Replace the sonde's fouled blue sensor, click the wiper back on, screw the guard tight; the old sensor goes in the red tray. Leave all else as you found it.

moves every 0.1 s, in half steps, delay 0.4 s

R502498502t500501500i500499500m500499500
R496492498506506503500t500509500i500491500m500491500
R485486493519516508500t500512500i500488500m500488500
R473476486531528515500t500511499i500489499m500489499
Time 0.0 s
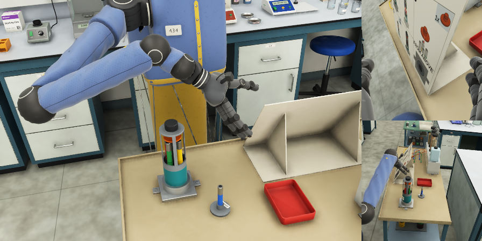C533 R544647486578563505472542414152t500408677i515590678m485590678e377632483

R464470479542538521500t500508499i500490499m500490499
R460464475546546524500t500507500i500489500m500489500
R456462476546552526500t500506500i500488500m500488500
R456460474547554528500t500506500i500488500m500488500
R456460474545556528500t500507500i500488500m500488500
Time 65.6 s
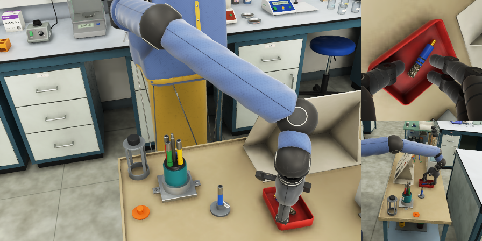C533 R563685422515591539539458582039t500459677i515522678m485520678e481572478

hold
hold
hold
hold
hold
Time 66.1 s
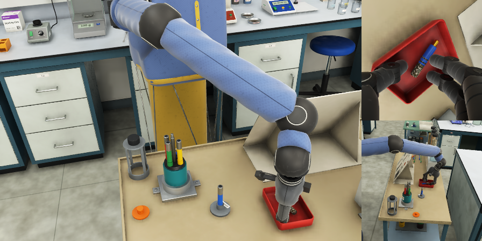C533 R563685421515591538539459582033t500465680i515522678m485519678e481572478

hold
hold
hold
hold
hold
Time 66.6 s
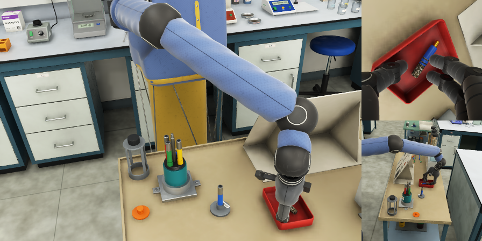C533 R563685421515591538540459582033t500465680i515522678m485519678e481572478

hold
hold
hold
hold
hold
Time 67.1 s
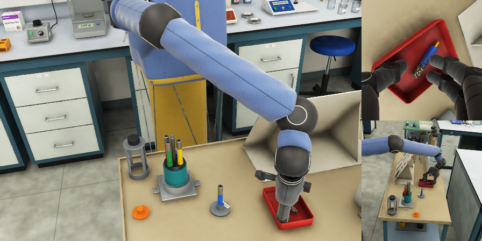C533 R563685421515591538540459582033t500465680i515522678m485519678e481572478

hold
hold
hold
hold
hold
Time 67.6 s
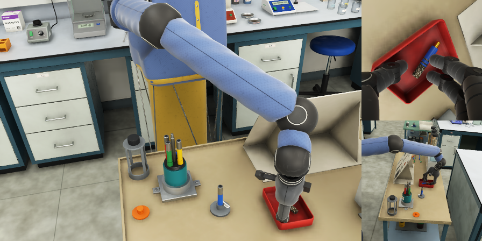C533 R563685421515591538540459582033t500465680i515522678m485519678e481572478

hold
hold
R501488510t500509498i500501500m500503500
R501466510504502500500t500514496
R497448506502504502500
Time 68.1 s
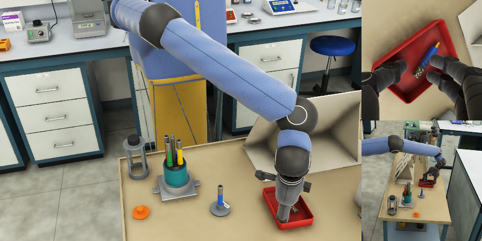C533 R563685421515591538540459582033t500465680i515522678m485519678e481572478

R486444505500508504500t500506498
R469450509497522512500
R447454511494538521500t500499500
R435450514490550523500e410458486
R429450514490554525500e409462490
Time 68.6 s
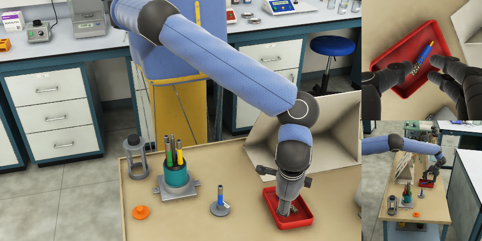C533 R562676422515591538543459581022t500477676i515523678m485522678e478565479

R427448516488556525500e415464495
R427450516488558523500e417470497
R427448514488558521500e422462505
R427452514488558519500e433448514
R429456514485560515500e433450516
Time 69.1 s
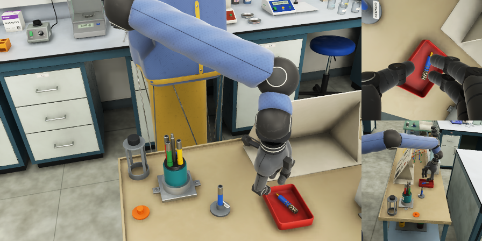C533 R545664425510597523580478555023t500476676i515523678m485522678e453554476

R429464514483558513500
R435488514485552511500
R447514511489542509500
R468534507494524504500
R490538505498508502500
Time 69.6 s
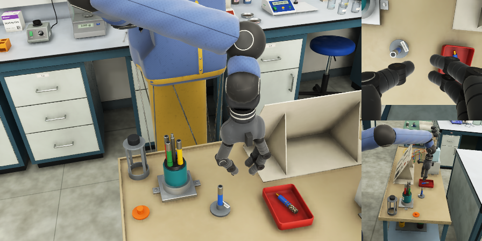C533 R527654427504600508599495511023t500476676i515523678m485522678e431541479

R502524504
hold
R500496504
hold
hold
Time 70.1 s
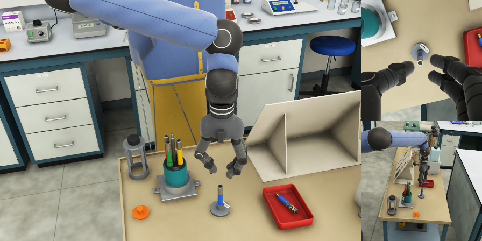C533 R517660429500600500599500486023t500476676i515523678m485522678e424545477

hold
R498520498e504512496
R494542495
R494552495
R496546498
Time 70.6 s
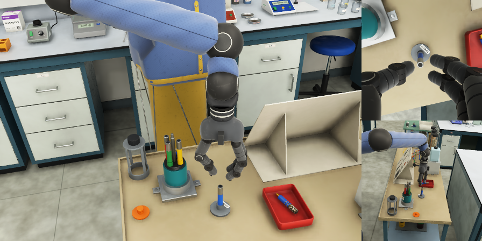C533 R517660429500600500599500486023t500476676i515523678m485522678e424545477

R498536502
R500526504
R502512504
R502502502
hold
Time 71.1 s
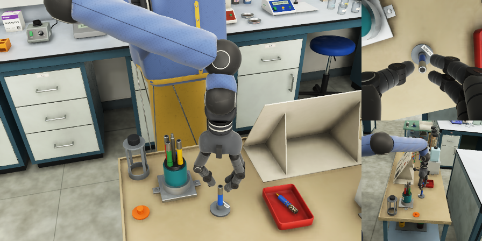C533 R516671427500600500599500486023t500476676i515523678m485522678e424552475

hold
hold
hold
R502496504
hold
R502496502
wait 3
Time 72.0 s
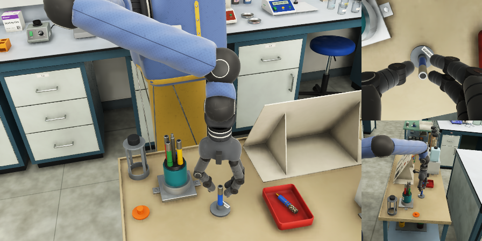C533 R516674427500600500599500486023t500476676i515523678m485522678e423553474

Rt500510500m500490500
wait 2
Rt500503500
Rt500504500m500495499
Rt500505500m500492498
Rt500506499m500490497
Rt500507498m500489496
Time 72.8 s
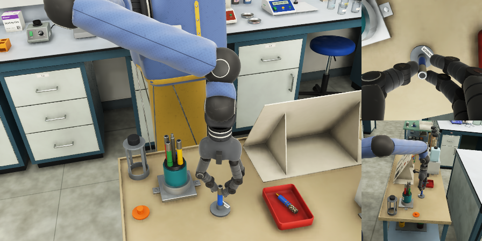C533 R516674427500600500599500486012t500484677i515523678m485515679e424553474

Rt500507497m500487495
Rt500507496m500486494
hold
hold
R500480504
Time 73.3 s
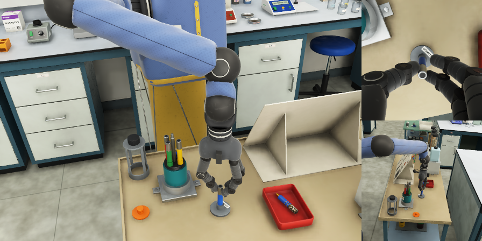C533 R516674427500600500599500486010t500486678i515523678m485514679e424553474

R500462504e501480506
R499454506e499476508
R495454510e493478509
R482444520e477474512
R468426531500502500500e461462519
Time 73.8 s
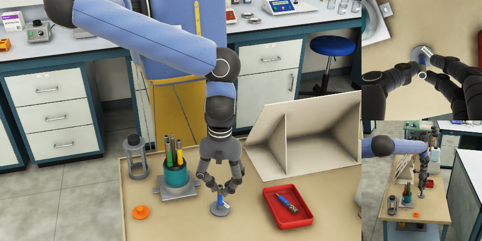C533 R516671427500600500599500486010t500485677i515523678m485513679e423551475

R458412544e448452526
R452400550
R450394552
R450394552502502502500
R450394552e447446543
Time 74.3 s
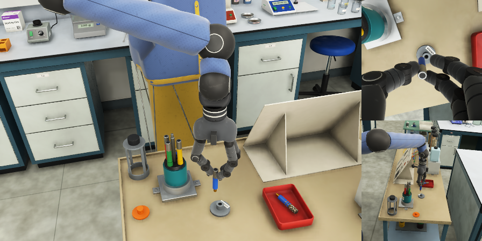C533 R511656432500600499599500485010t500485677i515523678m485513679e414540480

R450398554502502502500e450442546
R450416554502502502500e455428560
R448442553e464416569
R460490544e474442552
R474534528e481490514
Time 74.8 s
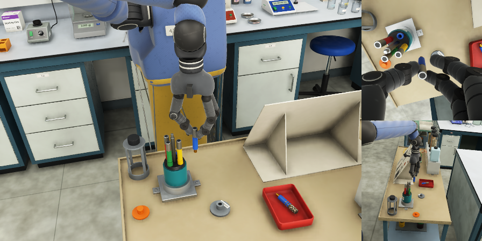C533 R497629446501600499599499484010t500485677i515523678m485513679e397525492

R489564513e489526485
R498566502e494536476
R500558504500502500500e498534478
R501540506
R502520506
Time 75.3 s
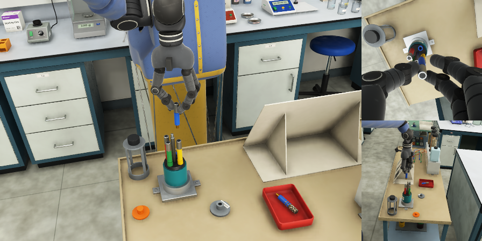C533 R487625456500600500599500484010t500485677i515523678m485513679e390515501

hold
R502498502
hold
R500500502
R500510502498500498500
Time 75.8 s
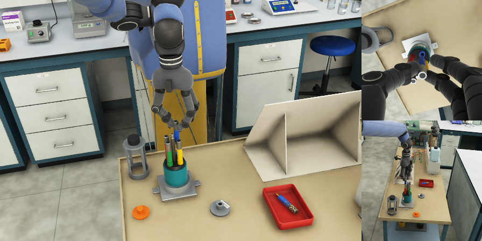C533 R486637456500600500598500483010t500485677i515523678m485513679e390520498

R500520502496502496500
R500522502
R500518502
R502516502
R502514502
R502512502
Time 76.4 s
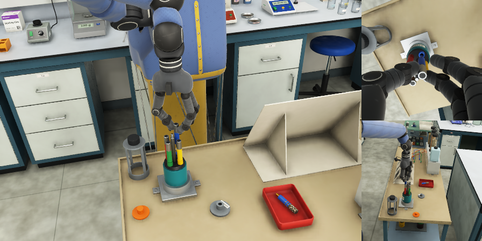C533 R486640456502600498598498482010t500485677i515523678m485513679e388523497

R500510504
R500512504e498506496
R500512502
R502506502
hold
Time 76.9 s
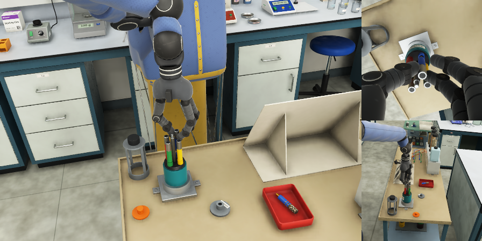C533 R486645456502600498598498482010t500485677i515523678m485513679e388526495

hold
hold
Rt500486499m500510500
Rt500487498m500510499
Rt500488497m500510498
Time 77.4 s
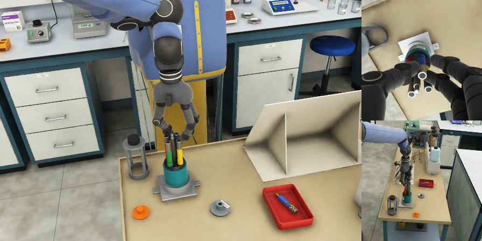C533 R486647456502600498598498482010t500485677i515523678m485513679e388526495

Rt500488498m500505500
Rt500494501m500499501
Rt500502503m500497502
Rt500509505
Rt500509504
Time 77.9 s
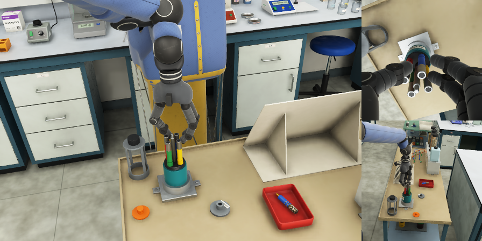C533 R486647456502600498598498482029t500471674i515523678m485523677e388526495

Rt500510503
Rt500507500
Rt500502498
Rt500498497
R502494504t500498498i500497500m500500499
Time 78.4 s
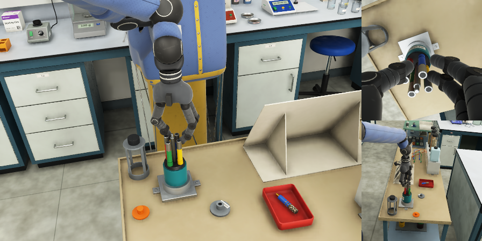C533 R486647456502600498598498482020t500479680i515523678m485520679e388526495

R502476504t500495499i500500499m500503500
R502460502502498502500t500495499i500501500m500503499
R508458499502498504500i500501500
R516466495502498504500t500499500
R527482492
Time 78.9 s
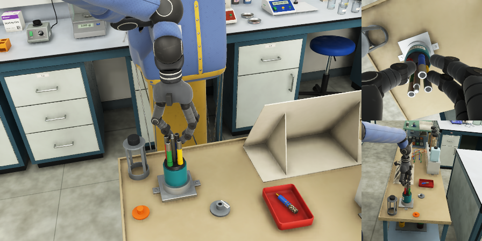C533 R486646456502600498598498482020t500478677i515521678m485520678e388525495

R531498489t500501500e535498489
R523510492t500501500
R510514499
R500514502
R498516502
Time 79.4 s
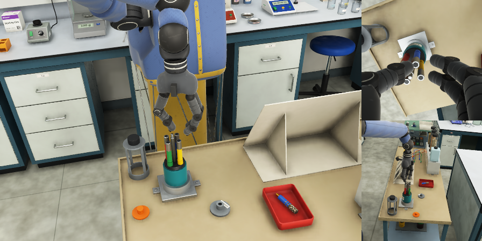C533 R492640454500600500599500483025t500475676i515522678m485522678e394522495

R500522502
R500524502t500497502
R500524502t500496503
Rt500495504
hold
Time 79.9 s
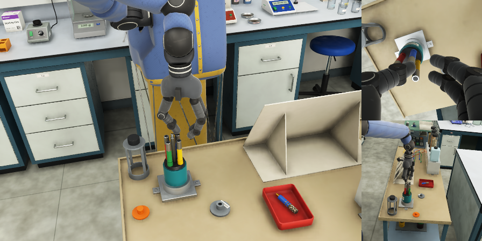C533 R492642454499600500599501483021t500479674i515522678m485522678e396523494

Rt500494505
R500520502t500487504i500506500m500505500
R500502502t500485504m500506500
R500480502t500484504
R494458501500496496500t500486503e479482518
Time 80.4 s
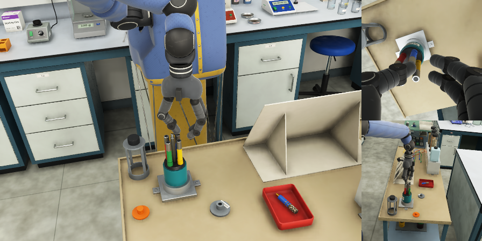C533 R492642454498600500599502483021t500479675i515522678m485522678e397523494

R486442495500492498500t500498500
R466446477498478498500t500505498
R444462453500464500500t500507498
R426488436500456500500e469498513
R422514432500454500500e472506506
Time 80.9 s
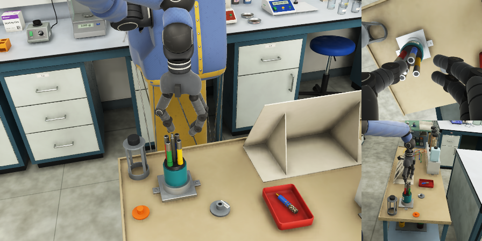C533 R490635452500600500599500486043t500463679i515528678m485528678e395519497

R429534438498452500500
R437550445498450502500
R446568454498450502500e476558472
R455584462498452502500e475568466
R461604467498452500500t500501500e485564467
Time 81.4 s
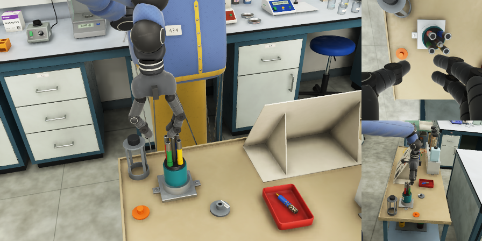C533 R472634436501600501597499525036t500470677i515528678m485528678e386519500

R470608472498452500500e494558470
R478604482498458500500e483582465
R483590485496468500500e471600464
R489572493496480500500e476584472
R496550500e486564479
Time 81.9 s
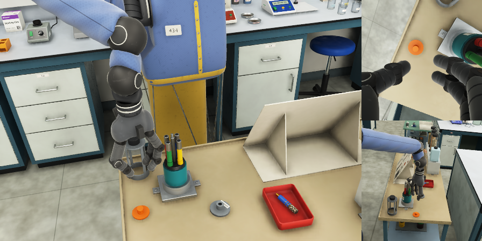C533 R459659426500600501576499566036t500470677i515528678m485528678e382533493

R502524504
hold
hold
R502496502500500500500
hold
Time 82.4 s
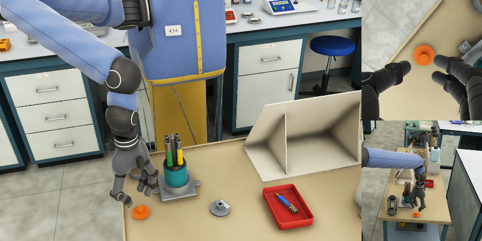C533 R457676423500600500564500577035t500470677i515528678m485528678e377551487

R502502502t500502500i500497500m500497500
R502518504t500505499m500498500
R502538504t500502500i500498500m500498500
R502546502t500505498i500497499m500497499
R502542502t500499500i500499500m500499500e499544486
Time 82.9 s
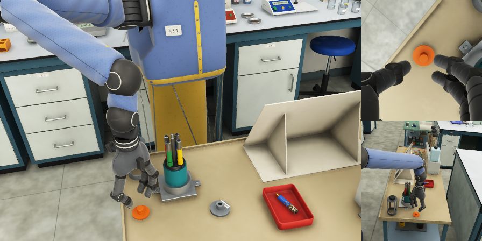C533 R457677423500600500564500577035t500471677i515528678m485528678e377551487

R502532502i500500501e493546489
R500524502i500501501e489540493
R500512502i500501500
hold
hold
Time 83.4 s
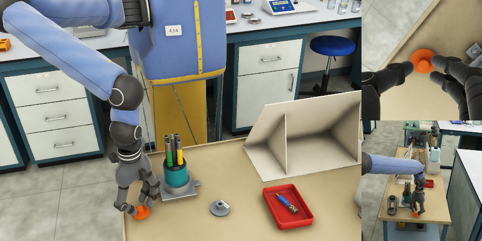C533 R457688423500600500564500577029t500474676i515525678m485525677e377559484

hold
Rt500504500i500496500m500496500
hold
Rt500504500
Rt500504500i500496500m500496500
Rt500499500
Ri500496500m500496500
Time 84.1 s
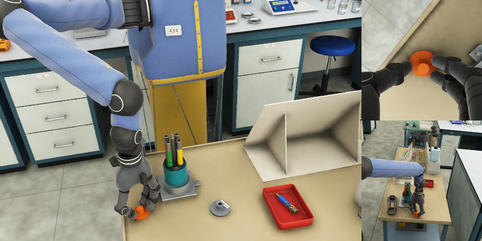C533 R457689423500600500564500577027t500475676i515524678m485524678e377562484

Rt500499500i500496501m500496501
Ri500497501m500496501
Ri500496500m500496500
Ri500495500m500500499
Ri500498500m500501500
